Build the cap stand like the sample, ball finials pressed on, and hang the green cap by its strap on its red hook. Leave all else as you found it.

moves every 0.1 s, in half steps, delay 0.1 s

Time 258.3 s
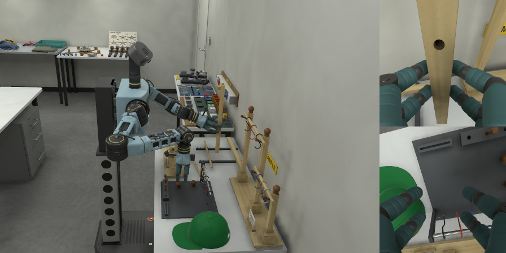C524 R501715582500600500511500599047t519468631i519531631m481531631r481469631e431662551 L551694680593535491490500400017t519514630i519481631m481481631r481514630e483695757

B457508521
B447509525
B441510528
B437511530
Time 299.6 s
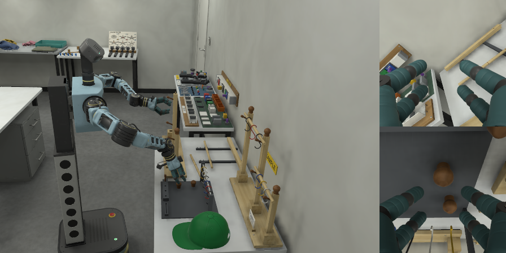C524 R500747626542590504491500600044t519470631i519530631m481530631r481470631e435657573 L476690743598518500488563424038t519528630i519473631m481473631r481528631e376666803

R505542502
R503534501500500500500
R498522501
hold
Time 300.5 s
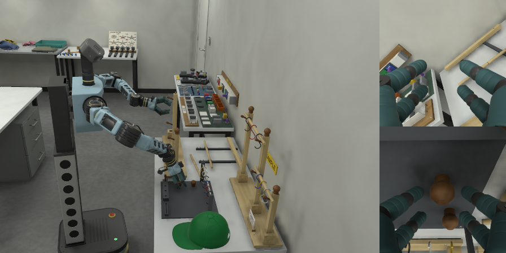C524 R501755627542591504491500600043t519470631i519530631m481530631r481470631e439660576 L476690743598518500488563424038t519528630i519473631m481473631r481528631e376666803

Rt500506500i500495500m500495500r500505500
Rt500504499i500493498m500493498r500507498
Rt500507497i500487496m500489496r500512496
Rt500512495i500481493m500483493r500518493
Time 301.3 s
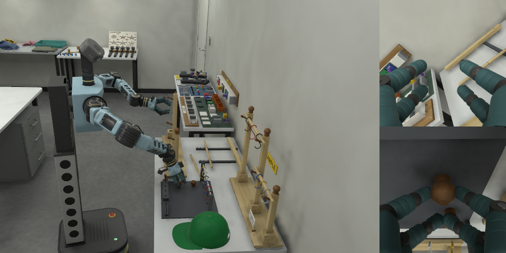C524 R501755626542590504491500600024t519481630i519520631m481506626r481494626e439660576 L476690743598518500488563424038t519528630i519473631m481473631r481528631e376666803

hold
R496476501 L491508518502500506500
R494452500 L485520537503500516500
R490426501 L473532564505498528500
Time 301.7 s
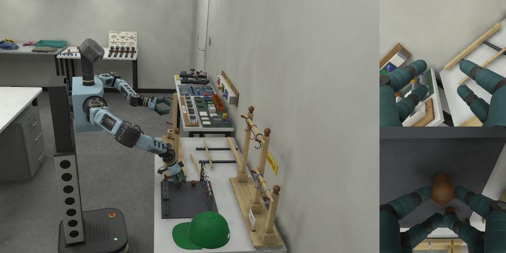C524 R501754626542591504491500600024t519480630i519520631m481506627r481493627e439660576 L476691744598520500487563424038t519528630i519473631m481473631r481528631e376666803

R488408502498500501500 L461540583507498538500
R489390504499498503500 L450544595509498544500
R487376506498498505500 L445540599510498547500
R487366511498498505500 L439534599508496548500
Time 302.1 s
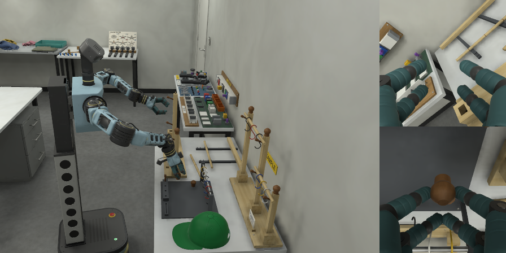C524 R500738627542591504491500600024t519480630i519520631m481506627r481493627e433657571 L470698758592540502474563427039t519528630i519473631m481473631r481528631e365662806

R486360515496498506500 L432528597508496548500
R488358519496498506500 L425522596508496548500
R488358525496498506500 L422518593506496549500
R486360532498498505500 L421514589506496549500
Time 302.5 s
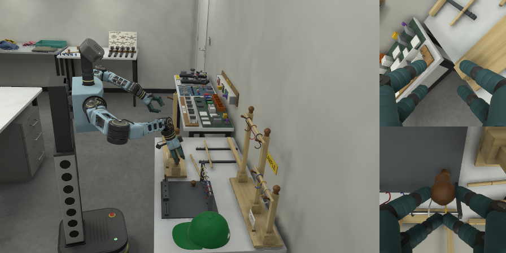C524 R498716629539592502490502599024t519480630i519520631m481506627r481493627e430653568 L459704774578562507460558429039t519528630i519473631m481473631r481528631e351657806

R486362539498498505500e522460520 L420512587506496549500
R485366549e529450528 L419510585507496551500
R486368558497498503500 L421510584507494551500
R487374568 L423510584507494551500
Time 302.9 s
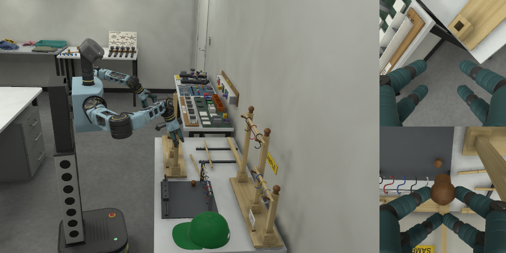C524 R496693636537593502489502599024t519480630i519520631m481506627r481493627e432647571 L445706789558581511447548430039t519528630i519473631m481473631r481528631e341656805

R486378575 L425510583507494551500
R486384583 L427508582507494551500
R487390591502500499500e540436573 L431508581507494551500
R487398598e537434582 L434510580507494551500
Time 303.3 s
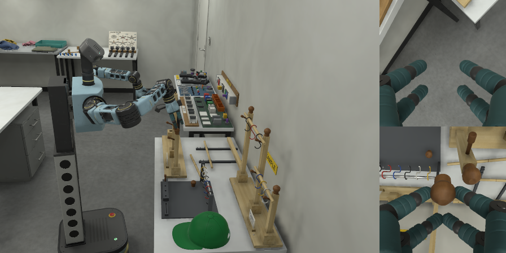C524 R494673648536593501489504599024t519480630i519520631m481506627r481493627e439638579 L433708803533593515437534430039t519528630i519473631m481473631r481528631e338655804

R487404604503500497500e533436588 L436512577509494550500
R487410608e529440596 L438512577509494550500
R486416613502500495500e523442602 L440512578509494550500
R487422617502500495500e516446609 L441512575507494551500
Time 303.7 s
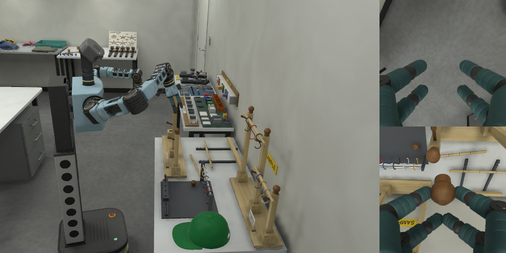C524 R493657666537593502489503599024t519480630i519520631m481506627r481493627e445627593 L422710816507598519432519429039t519528630i519473631m481473631r481528631e341655805

R487426621e510450615 L445512574506494549500
R487430623504500494500e503456620 L451510561506496542500
R487436623504500494500e496462624 L463508547507496532500
R487438623504500494500e487468627 L476504527505498521500
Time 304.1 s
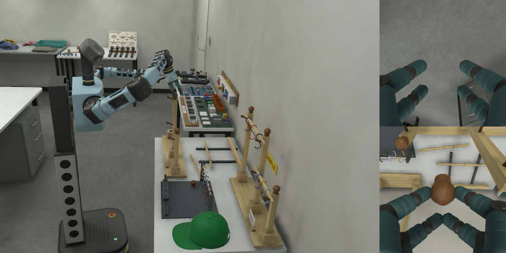C524 R491645686539592502489502599024t519480630i519520631m481506627r481493627e447618612 L413712828482596521431503428039t519528630i519473631m481473631r481528631e347655806

R490446618504500494500e480476627
R496476592
R504508560
R505520528503500497500 L499498498
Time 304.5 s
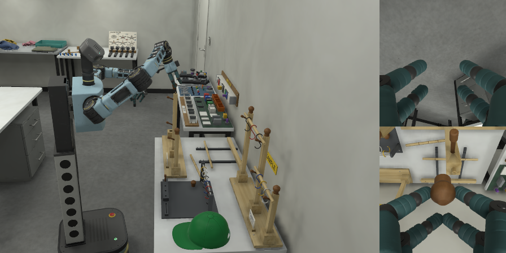C524 R490638705541591503490501599024t519480630i519520631m481506627r481493627e445613633 L411713831475594523431499427039t519528630i519473631m481473631r481528631e349656806

R504514507
hold
hold
hold
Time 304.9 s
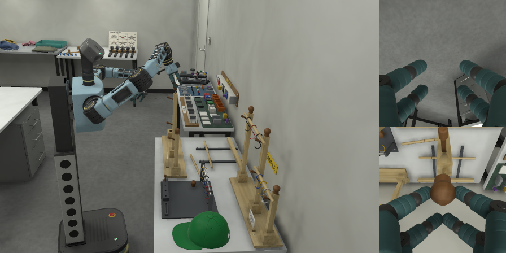C524 R491640708542591504490500599024t519480630i519520631m481506627r481493627e445615636 L411713831475594523431500427039t519528630i519473631m481473631r481528631e349656806

hold
hold
R501500496
R499500492 L500496494
hold
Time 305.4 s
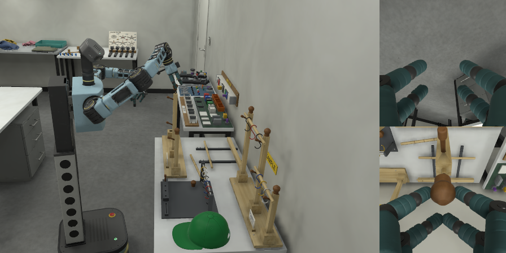C524 R491640708542591504489500599024t519480630i519520631m481506627r481493627e445615636 L411713831475594523432499427039t519528630i519473631m481473631r481528631e349656806

hold
hold
hold
R499502498
R499506498502500499500
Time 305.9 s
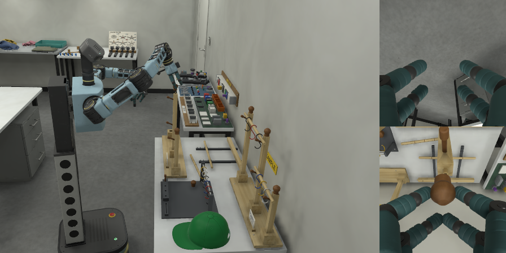C524 R491640707542591504490500599024t519480630i519520631m481506627r481493627e446615635 L411713830475594523432500427039t519528630i519473631m481473631r481528631e349656806

R500510500
R500512500503500497500
R498512501
R497512499
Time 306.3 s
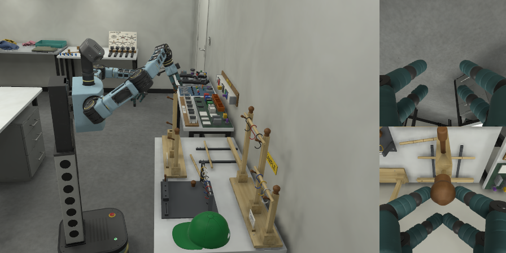C524 R491642708543590505489499599024t519480630i519520631m481506627r481493627e446615635 L411713830475594523431500427039t519528630i519473631m481473631r481528631e349656806

R497510499
R499510496
R499510496
R499510496
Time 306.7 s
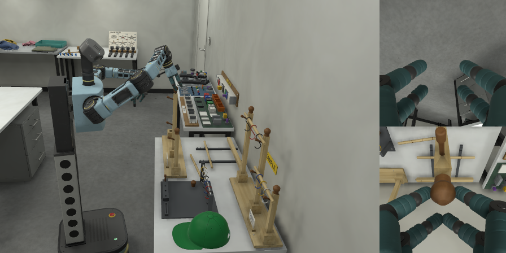C524 R491644708543590506490499599024t519480630i519520631m481506627r481493627e447616634 L411713830475594523431500427039t519528630i519473631m481473631r481528631e349656806

R499508496
R499506496
hold
hold
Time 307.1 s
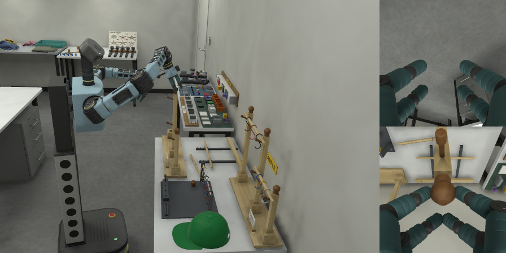C524 R491646708543590506489499599024t519480630i519520631m481506627r481493627e447617634 L411713830475594523432500427039t519528630i519473631m481473631r481528631e349656806

hold
Rt500509498i500484495m500497499r500503499
Rt500503499i500494498m500499499r500501499
Rt500499500i500501500m500501500r500499500
Rt500497500i500503500m500503500r500497500
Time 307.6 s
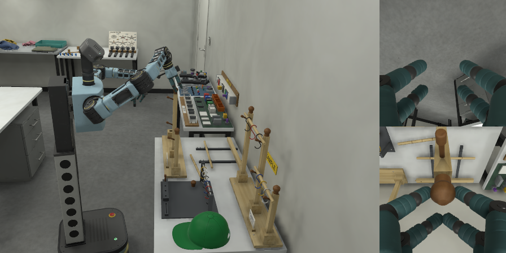C524 R491646708543590506490499599024t519480631i519521631m481506627r481493627e447617633 L411713830475594523432500427039t519528630i519473631m481473631r481528631e349656806

Rt500495500i500505500m500505501r500495501
Rt500487500i500512500m500518503r500482503
Rt500491500i500509500m500520503r500481503
Rt500495500i500506500m500518503r500483503
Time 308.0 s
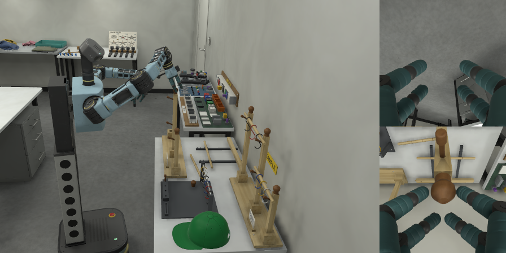C524 R491646708543590506490499599036t519474631i519526631m481512628r481487628e447617633 L411713830475594523431500427039t519528630i519473631m481473631r481528631e349656806

Rr500489502
Rm500506501
R499500496
R501506497501500508500
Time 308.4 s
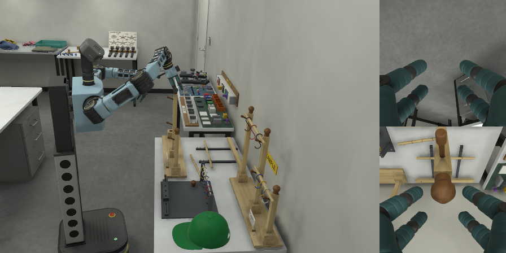C524 R491646708543590506490499599047t519469631i519532631m481529631r481470631e447617633 L411713830475594523431500427039t519528630i519473631m481473631r481528631e349656806

R501514497498500518500r500499500
R501520497498500524500
R501522497496500527500m500501500
R502522499496500527500
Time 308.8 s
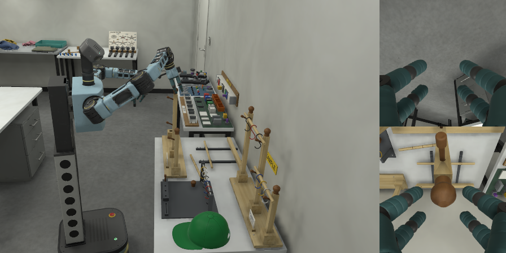C524 R492648708536593505490499599047t519469631i519532631m481531631r481469631e448618635 L411713830475594523431500427039t519528630i519473631m481473631r481528631e349656806

R501520497495500527500
R501522497495500529500
R503524497496500527500
R501542497498500520500
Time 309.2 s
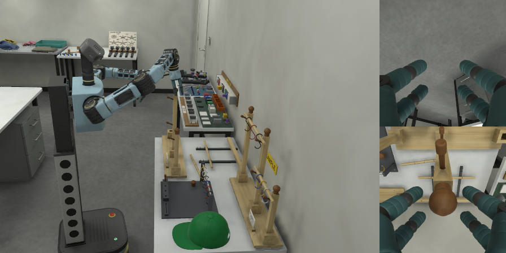C524 R492651708521598503490500599047t519469631i519532631m481531631r481469631e449622641 L411713830475594523431500427039t519528630i519473631m481473631r481528631e349656806

R501562497e515526499
R499566496e516522486
R498556494e513516487
R497540497
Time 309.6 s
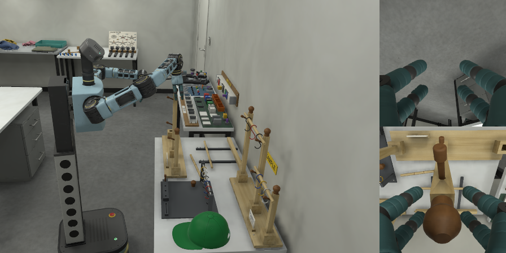C524 R492660708512599502490500599047t519469631i519532631m481531631r481469631e451626642 L411713830475594523432499427039t519528630i519473631m481473631r481528631e349656806

R497530497
R497526497
R499524496
R499524496
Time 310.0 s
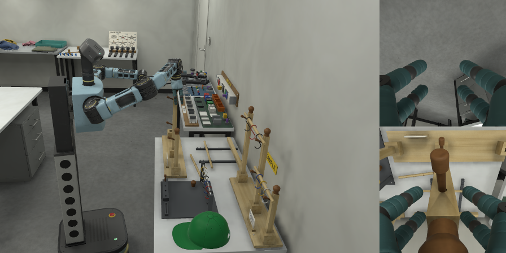C524 R492666708512599502490499599047t519469631i519532631m481531631r481469631e452627640 L411713830475594523432500427039t519528630i519473631m481473631r481528631e349656806

hold
hold
hold
hold
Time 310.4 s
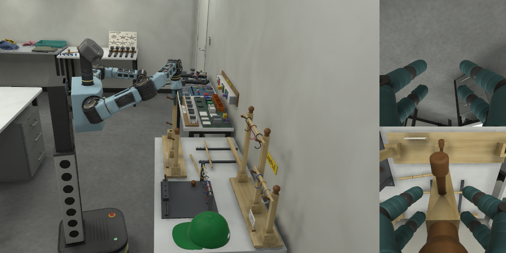C524 R491666708512599502490499599047t519469631i519532631m481531631r481469631e452628640 L411713830475594523431500427039t519528630i519473631m481473631r481528631e350656806

hold
R501510497
R499500498
R502486499
R504470499500500494500
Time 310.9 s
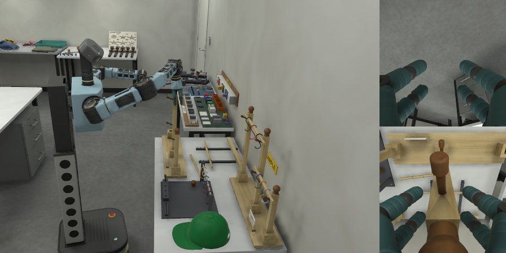C524 R491666708511599502490499599047t519469631i519532631m481531631r481469631e452628640 L411713830475594523431500427039t519528630i519473631m481473631r481528631e350656806

R502440499501500485500
R497410497502500474500
R492390496503500465500e471444495
R492386490502500463500e469440490
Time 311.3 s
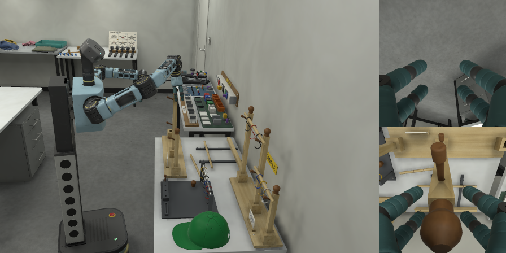C524 R493658708518598502490500599047t519469631i519532631m481531631r481469631e450624640 L411713830475594523432499427039t519528630i519473631m481473631r481528631e349656806

R489412462502500470500
R487450426502500480500
R484490391
R483518371502502499500
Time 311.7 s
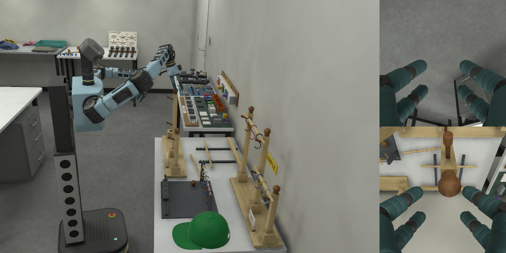C524 R491643704535594503490501599047t519469631i519532631m481531631r481469631e447616633 L411713831475594523432499427039t519528630i519473631m481473631r481528631e349655806

R480534361499502504500i500495500e502522366
R481546354498504507500i500484500e494530367
R484548355499502509500i500483500e484534372 L502496495502500499500
R480544361499502509500i500495500 L501498497
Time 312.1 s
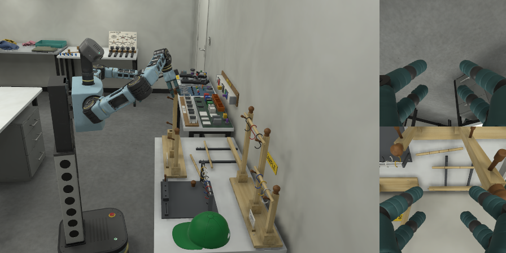C524 R488646683536593504491499600051t519469631i519536631m481531631r481469631e447619610 L411713830475594523432499427039t519528630i519473631m481473631r481528631e349656806

R475542367499502509500
R473544366499502509500i500501500
R475546365499502509500i500501500
R478548362
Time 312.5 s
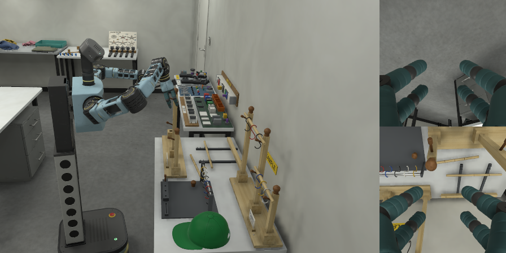C524 R485653661532595505491498600046t519469631i519531631m481531631r481469631e443626590 L411713830475594523432500427039t519528630i519473631m481473631r481528631e349656806

R478548364498502507500
R476550364498502507500
R475550367499502509500
R473552367
